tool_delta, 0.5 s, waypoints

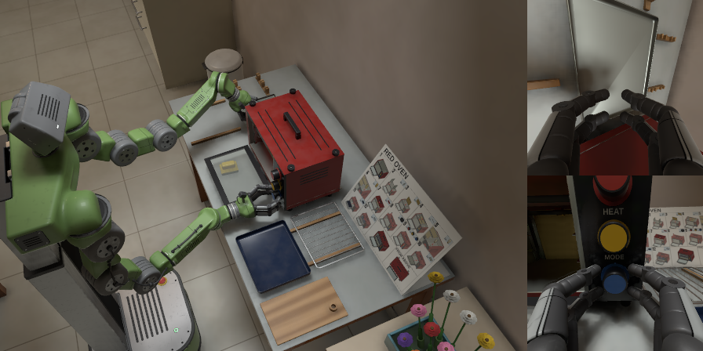R -20 1367 1032, 92 0 38, 38 0 -92, 37, tips 19 -27 146, 18 26 147, -18 26 146, -18 -26 146. L -101 1356 1474, 49 85 19, 79 -53 32, 16, tips 18 16 145, 18 -16 145, -18 -16 145, -18 15 145. Base. Camera 1442, -3 77 64, 100 5 0

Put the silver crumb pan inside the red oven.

R510529457489482520501t500500500i500501500m500501500r500499500 L500500500500500500508t500503501i500496502m500497502r500505502 B500500500
